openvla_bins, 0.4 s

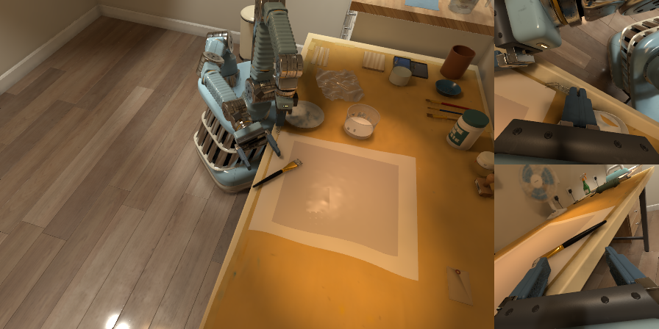R 50 -19 1114, 42 78 -47, -90 43 -10, 94. L 113 -150 1218, -6 66 75, -5 -75 66, 3. Camera 1580, 5 -65 -75

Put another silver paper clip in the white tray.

128 128 128 128 128 128 255 128 126 130 128 128 128 17
